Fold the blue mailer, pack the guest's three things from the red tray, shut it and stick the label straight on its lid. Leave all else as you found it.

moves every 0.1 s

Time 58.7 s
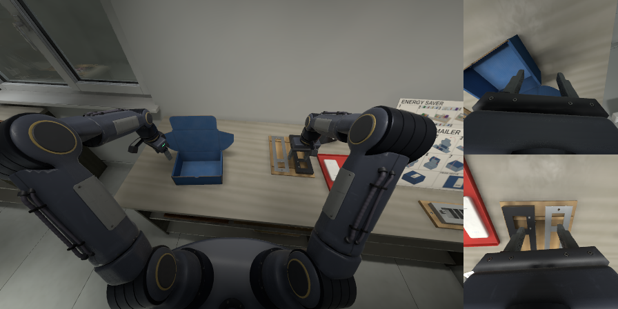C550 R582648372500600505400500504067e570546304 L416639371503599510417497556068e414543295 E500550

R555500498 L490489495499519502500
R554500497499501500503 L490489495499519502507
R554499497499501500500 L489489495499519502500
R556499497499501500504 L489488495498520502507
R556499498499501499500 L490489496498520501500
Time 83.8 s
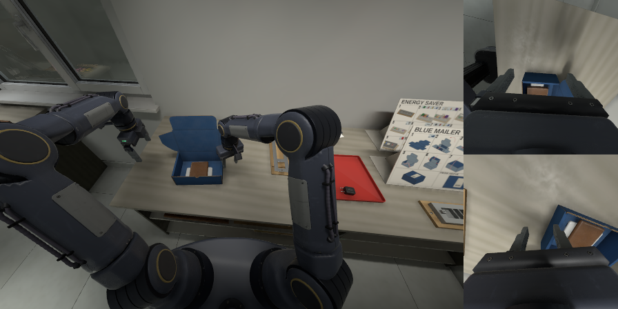C550 R498647363500600500412500453051e535546307 L401624366501600502498498600110e409543289 E500550

R557500492500487500500
R556501491500489500500
R554502491500490500500
R555502490500491499500
R556501490500491499500
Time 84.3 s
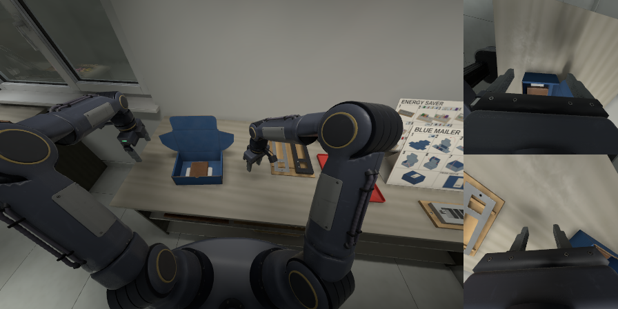C550 R526648358499600500423500437051e553541302 L401624366501600502498498600110e409543289 E500550

R556501490500491500500
R556501490500491500500
R555502490500491499500
R554502491500491499500
R554502491500491500500
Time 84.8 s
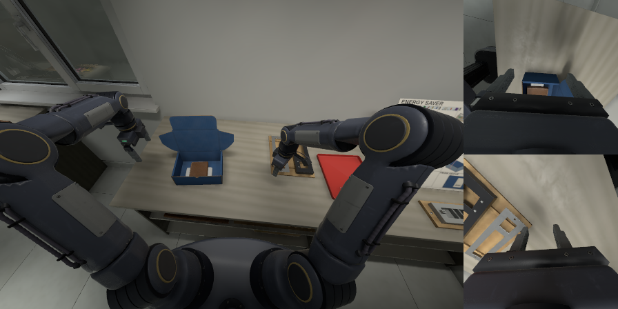C550 R555649353500600500434500425051e568539295 L401624366500600502498498600110e409543289 E500550

R554501491500491500500
R555501490500491500500
R555501490500491500500
R554502490500491500500
R555502490500490499500
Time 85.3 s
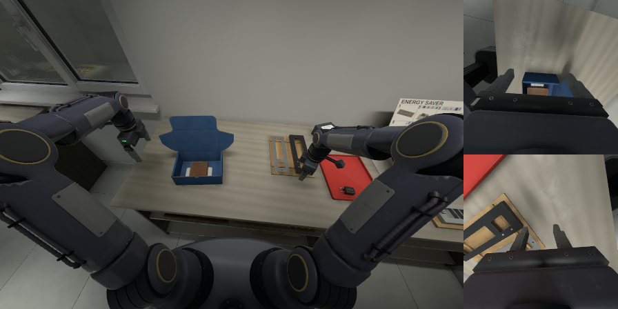C550 R583650349499600500447499415051e579540289 L401624366500600502498498600110e409543290 E500550

R554501490500490499500
R554501490500491500500
R554501491500491500500
R556502490500491499500
R554502491501491499500
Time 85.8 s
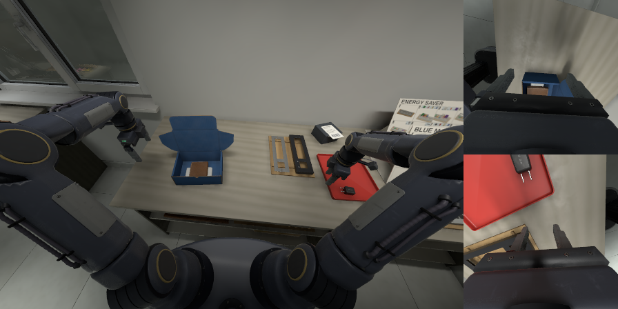C550 R608651344499600500461499408051e588544287 L401624366500600502498498600110e408543290 E500550

R554502490500491500500
R554502490500490500500
R552504491500491500500
R543513492501493499500
R531521494500495499500
